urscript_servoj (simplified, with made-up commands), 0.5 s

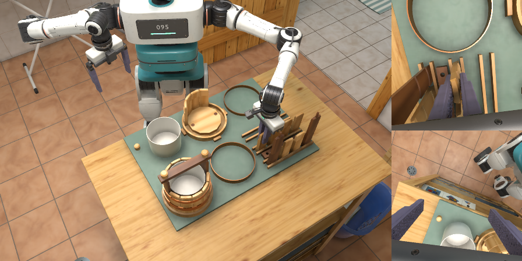R joints 115 49 -81 118 -61 106 31, 340 -190 279, 0 0 -100, -69 73 0, 128. L joints 89 57 -87 82 -91 92 -36, 515 386 96, 0 0 -100, -87 -49 0, 14. Torso joints 384. Base. Camera 1320 127 1282, -58 -1 -81, 2 100 -2
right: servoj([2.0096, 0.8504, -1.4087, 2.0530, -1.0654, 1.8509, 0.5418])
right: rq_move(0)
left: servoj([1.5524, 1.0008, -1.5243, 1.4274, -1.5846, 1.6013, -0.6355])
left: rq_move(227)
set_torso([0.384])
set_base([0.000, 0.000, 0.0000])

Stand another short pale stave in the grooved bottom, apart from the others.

left: servoj([1.5773, 0.9995, -1.5124, 1.4261, -1.5761, 1.6358, -0.6354])
left: rq_move(255)
set_base([0.000, 0.000, 0.0001])
